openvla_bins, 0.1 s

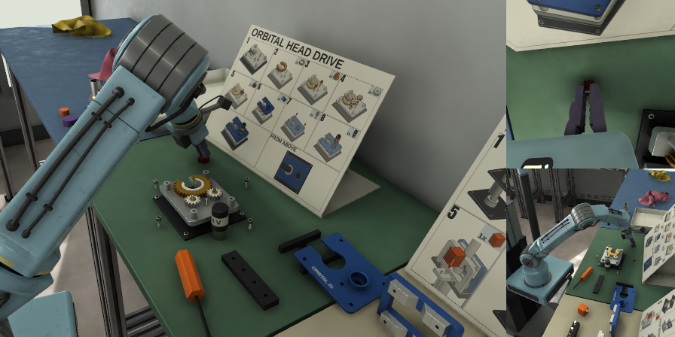R -112 -39 1040, 25 62 74, 72 39 -57, 6. Base. Camera 542, 5 -85 -52

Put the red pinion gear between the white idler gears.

128 123 123 128 128 128 1 128 128 128
